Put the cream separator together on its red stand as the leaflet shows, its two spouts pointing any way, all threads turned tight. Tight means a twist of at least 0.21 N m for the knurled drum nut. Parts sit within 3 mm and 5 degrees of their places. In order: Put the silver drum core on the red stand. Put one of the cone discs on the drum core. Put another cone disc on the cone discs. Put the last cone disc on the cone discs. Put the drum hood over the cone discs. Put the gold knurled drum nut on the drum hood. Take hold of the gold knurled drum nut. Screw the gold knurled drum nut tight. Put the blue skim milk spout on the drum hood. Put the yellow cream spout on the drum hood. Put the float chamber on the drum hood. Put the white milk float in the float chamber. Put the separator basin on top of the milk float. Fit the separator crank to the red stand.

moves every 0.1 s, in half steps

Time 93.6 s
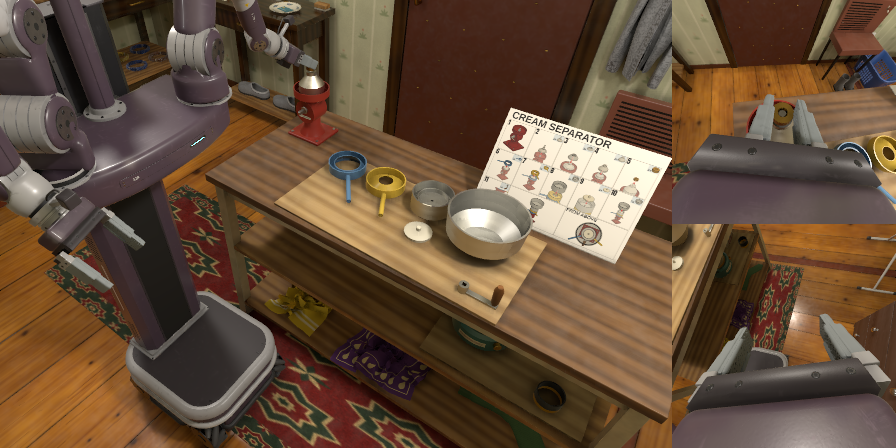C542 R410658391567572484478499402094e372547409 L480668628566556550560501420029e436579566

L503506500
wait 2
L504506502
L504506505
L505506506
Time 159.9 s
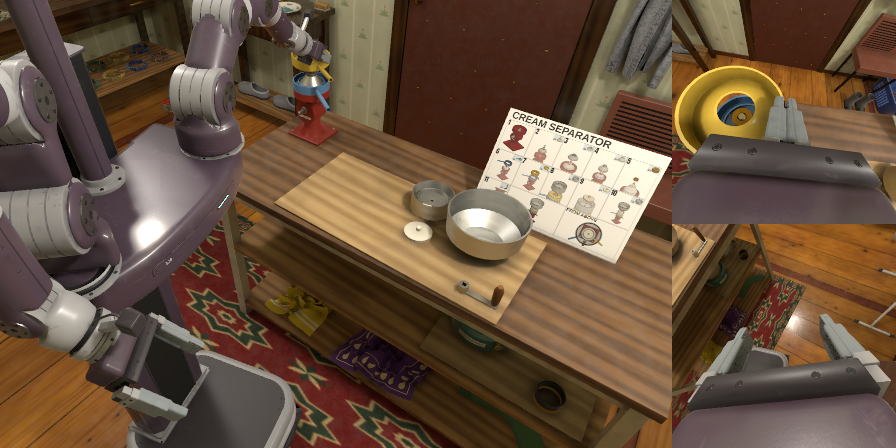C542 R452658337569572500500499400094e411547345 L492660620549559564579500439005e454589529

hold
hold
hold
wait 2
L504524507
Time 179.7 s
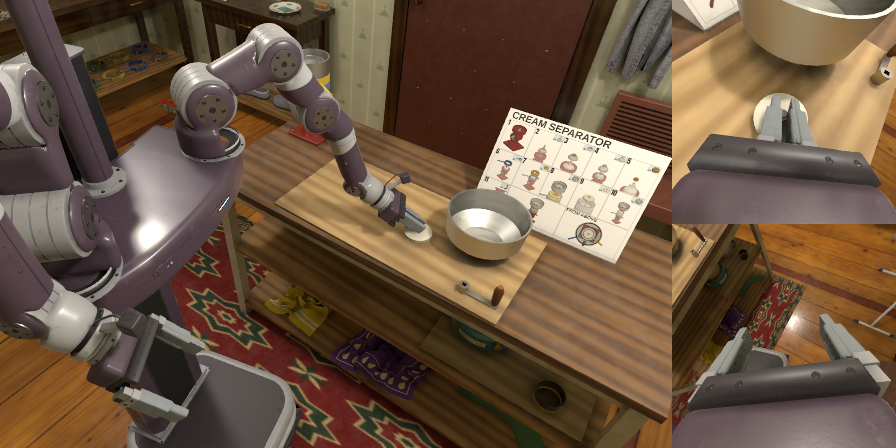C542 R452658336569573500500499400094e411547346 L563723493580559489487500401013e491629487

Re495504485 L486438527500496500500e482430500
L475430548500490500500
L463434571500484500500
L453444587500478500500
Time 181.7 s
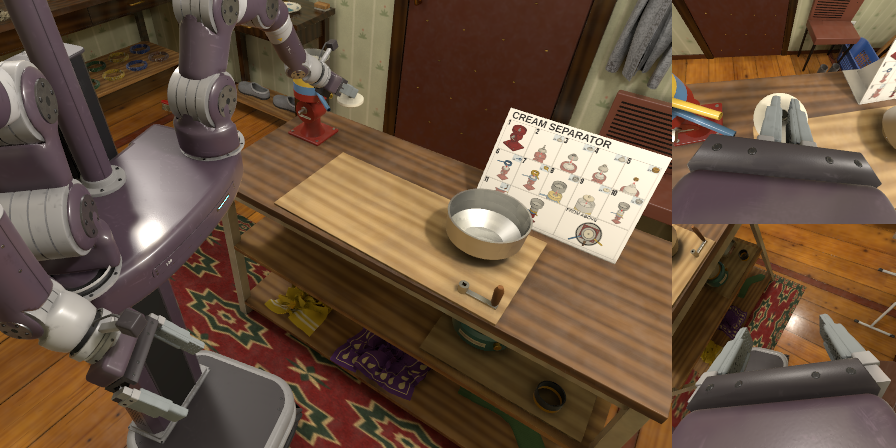C542 R452658337569572500500499400094e411547346 L512665578565558548560500420013e459582509

Re498504476 L446450596500478500500e483476501
L446452596501480502500
L444456598501480502500
L442466599500482500500
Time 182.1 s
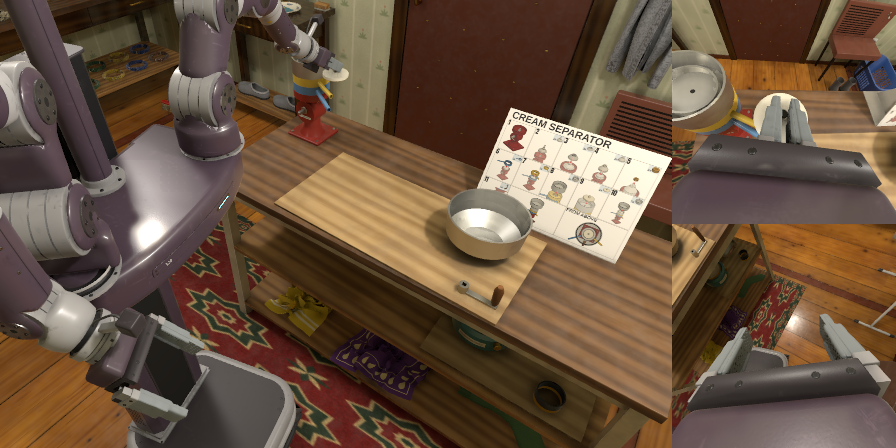C542 R452658336569572500500499400094e411547345 L500655597557559557571500429013e455579515

L441478603500482500500
L441490606500482500500
L442498605500482500500
L446502596503482500500
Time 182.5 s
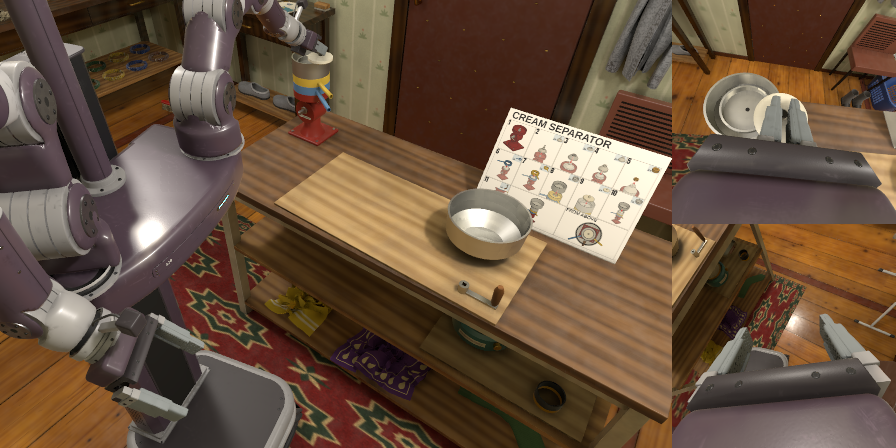C542 R452658337569572500500499400094e411547345 L487651618550559563579500438013e451582526

L458504578503486500500
L471502556503492500500
L488502532500496500500
hold
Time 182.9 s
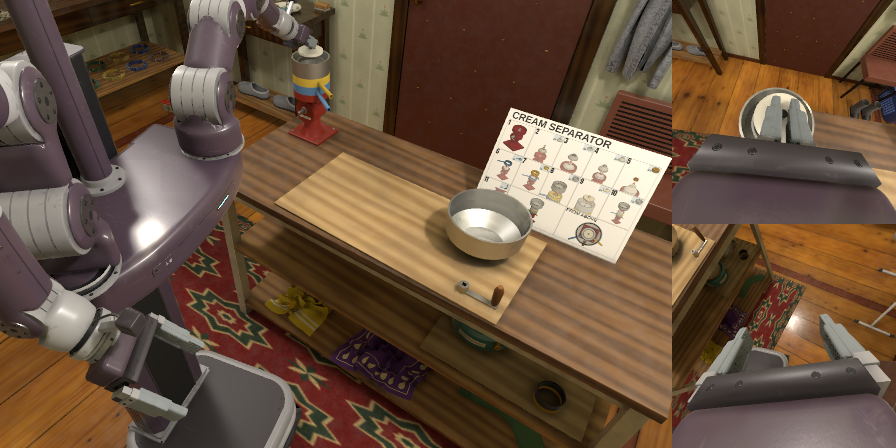C542 R452658337569572500500499400094e411547345 L480652629545559567583500444013e449587532

hold
hold
hold
L503520510
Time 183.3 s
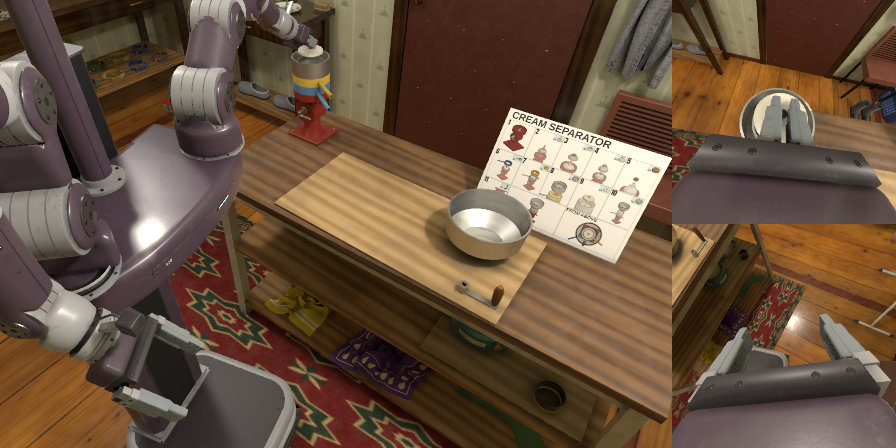C542 R452658337569572500500499400094e411547345 L480652629545558567583500444013e449587532

L503534510
L505536509
L504526507
L502522506
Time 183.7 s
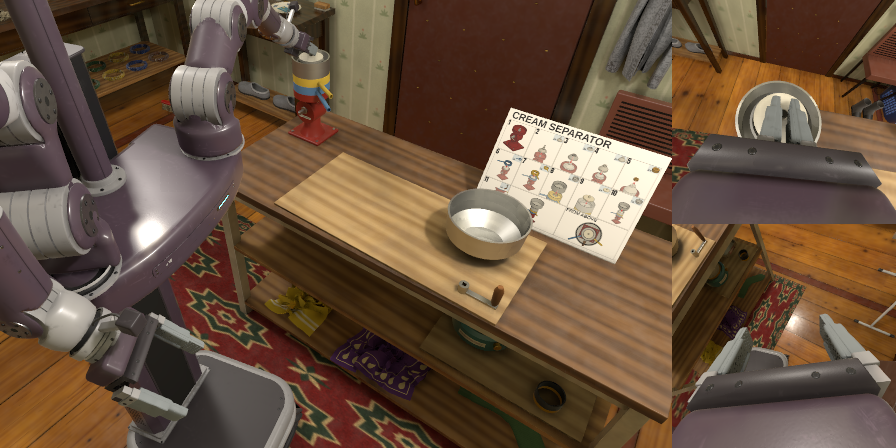C542 R452658337569572500500499400094e411547345 L480658629545559567583500444013e449592533

L502518509
L502520509
L504520507
L502514506
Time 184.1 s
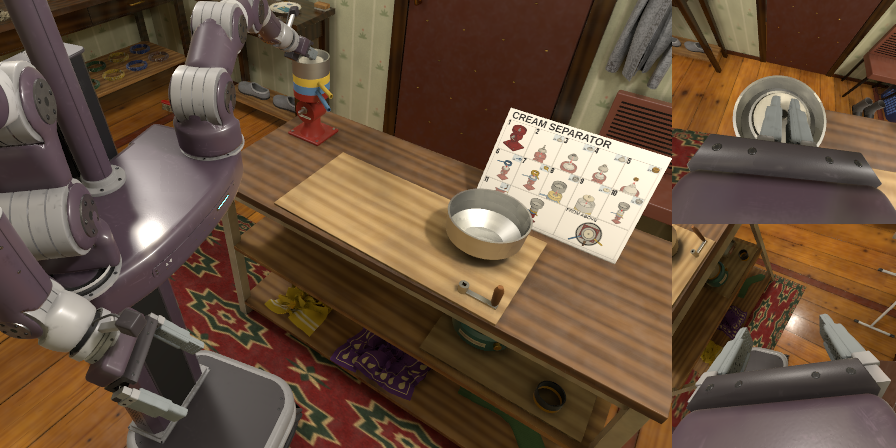C542 R452658337569572500500499400094e411547345 L480661629545559567583500444013e449595533

hold
hold
hold
hold
L504504507500500500517
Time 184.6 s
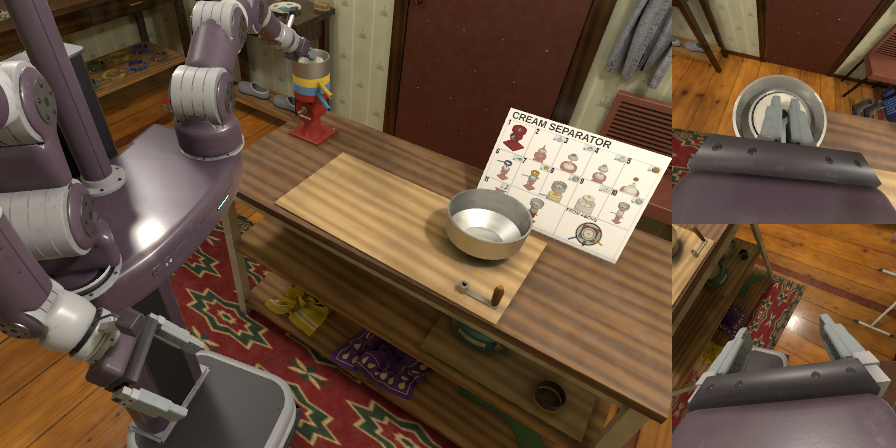C542 R452658337569572500500499400094e411547345 L480661629545559567583500444015e449595533

hold
hold
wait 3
L501482507
L504462505
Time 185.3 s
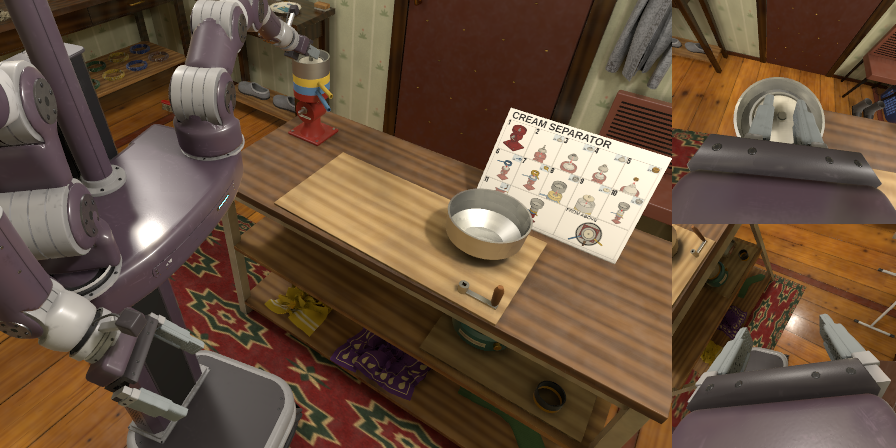C542 R452658337569572499500499400094e411547345 L480658629545558568583500444030e449594533

L515458487498504501500
L528472465497508503500
L546492440495512504500
L562514421495516504500
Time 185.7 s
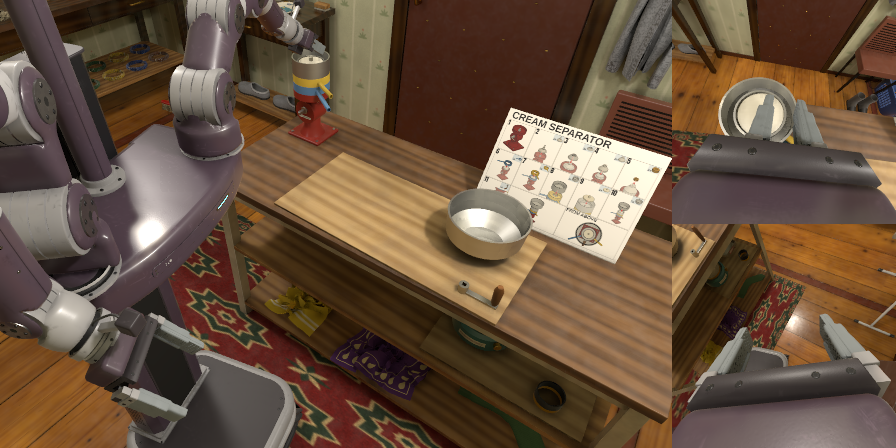C542 R452658337569572499500499400094e411547345 L487653619548560564579501439030e451584528

L568526410495520504500
L568528408495522504500
L568528408494522505500
L568528408494522505500
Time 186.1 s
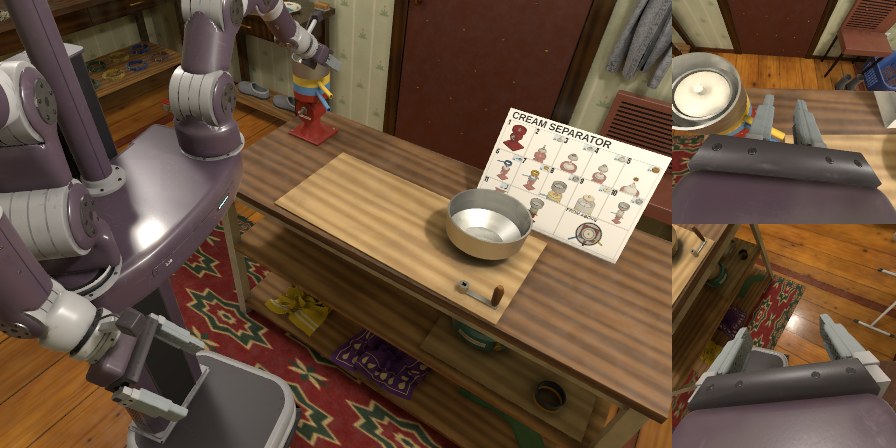C542 R452658336569573499500499400094e411547345 L499657602554563556571501430030e456580520

L568526408495524504500
L567526406495526504500
L569526405495526504500
L569528405495526504500
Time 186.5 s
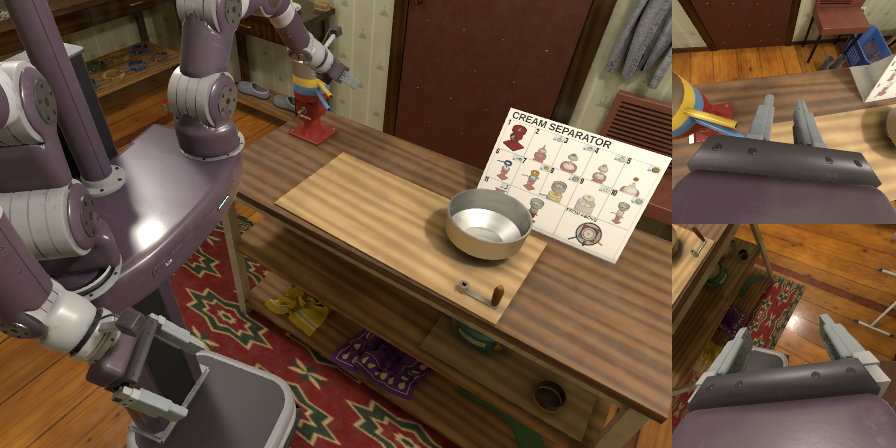C542 R452658336569573499500499400094e411547345 L514662579562566543556502417030e461578512

L567528406495526504500
L566528405497528505500
L566526405497530505500
L566526405497530505494
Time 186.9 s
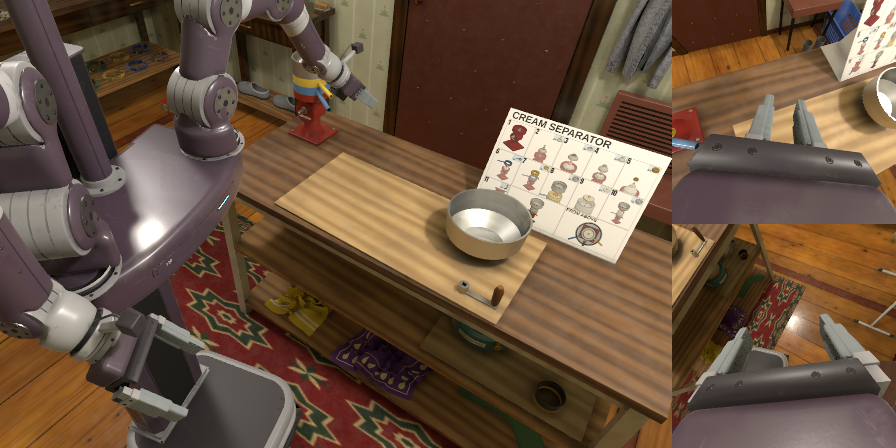C542 R452658336569573499500499400094e411547345 L526666562566568532542502409030e467577506

L566526405497530505500
L567526403497530505500
L566524405497530505500
L564526403497530505500
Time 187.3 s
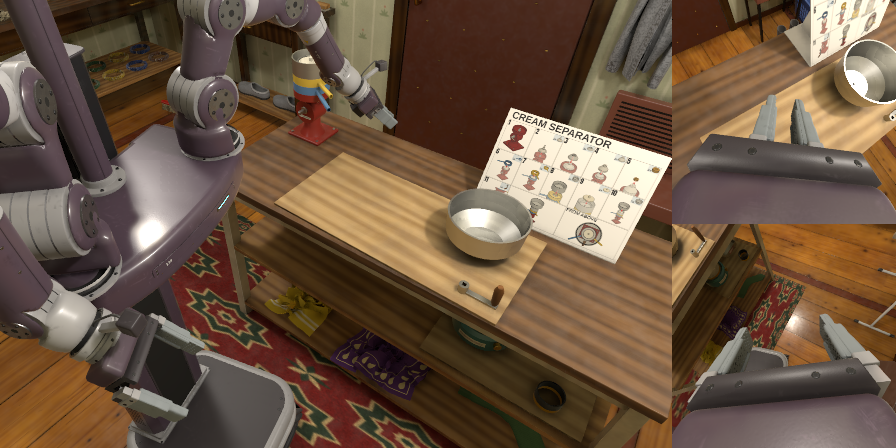C542 R452658336569573499500499400094e411547345 L541671539568572515519502402024e474578500

L564524403498530504500
L563524404498530504500
L563524404498530504500
L564524406498530504500
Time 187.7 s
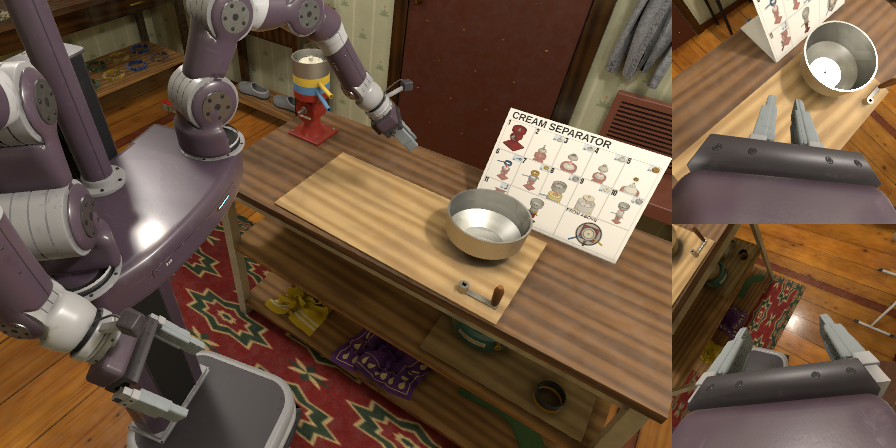C542 R452658336569573500500499400094e411547345 L553675521567574502501502400024e483580495

L563524404498530504500
L563524404498530504500
L563524404498530504500
L561522406500528506500
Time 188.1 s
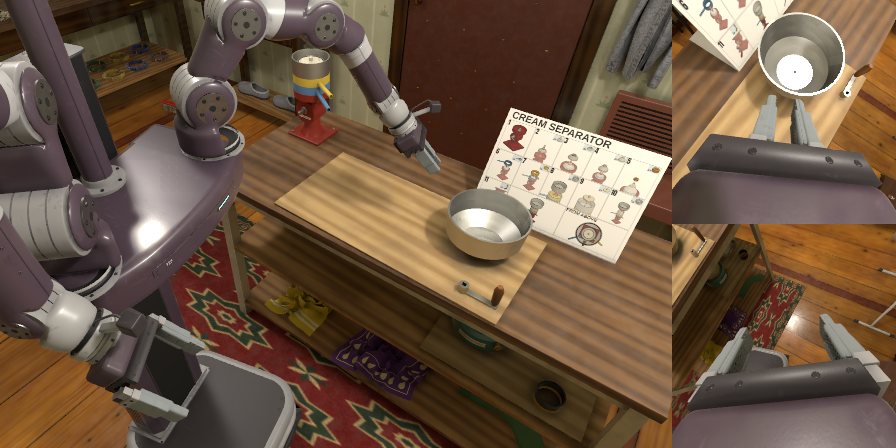C542 R452658336569573500500499400094e411547345 L567680499562577486478501403024e493583489

L560522404501528504500
L562524403500528503500
L561528406500526503500
L560532410501524504500
